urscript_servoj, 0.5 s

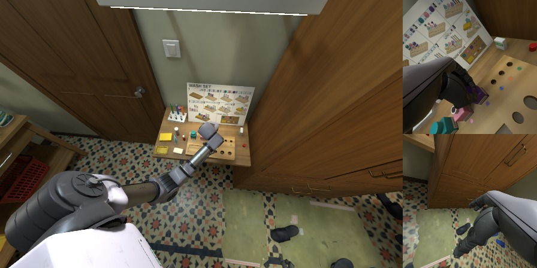R joints -41 21 129 6 -50 17, 269 -331 84, 0 0 -100, 100 0 0, 96, tips 15 -12 123, 26 105 124, 5 106 125, -16 106 122, -40 102 103. L joints 15 -2 84 -16 -66 24, 568 299 98, -1 1 -100, -93 -38 1, 16, tips 16 -30 123, 21 -57 125, 5 -64 125, -11 -40 64, -27 -38 58. Torso joints 539. Base. Head 45 60. Camera 207 47 856, 35 36 -87, 71 -70 0
servoj([-0.7199, 0.3663, 2.2467, 0.0978, -0.8694, 0.2976]) # right
rq_move(0) # right
set_thumb([0.015, -0.012, 0.123]) # right
set_index([0.026, 0.105, 0.124]) # right
set_middle([0.005, 0.106, 0.125]) # right
set_ring([-0.016, 0.106, 0.122]) # right
set_little([-0.040, 0.102, 0.103]) # right
servoj([0.2696, -0.0265, 1.4646, -0.2863, -1.1501, 0.4201]) # left
rq_move(214) # left
set_thumb([0.016, -0.030, 0.123]) # left
set_index([0.021, -0.057, 0.125]) # left
set_middle([0.005, -0.064, 0.125]) # left
set_ring([-0.011, -0.040, 0.064]) # left
set_little([-0.027, -0.038, 0.058]) # left
set_torso([0.539])
set_base([0.000, 0.000, 0.0000])
set_head([0.7900, 1.0455])

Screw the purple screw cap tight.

servoj([-0.7195, 0.3644, 2.2465, 0.0959, -0.8698, 0.2965]) # right
servoj([0.3398, 0.2290, 1.4591, 0.6106, -1.2927, -0.6672]) # left
rq_move(253) # left
set_thumb([0.018, -0.058, 0.112]) # left
set_index([0.020, -0.041, 0.119]) # left
set_middle([0.005, -0.048, 0.118]) # left
set_ring([-0.011, -0.040, 0.059]) # left
set_little([-0.027, -0.038, 0.054]) # left
set_base([0.000, 0.000, 0.0003])
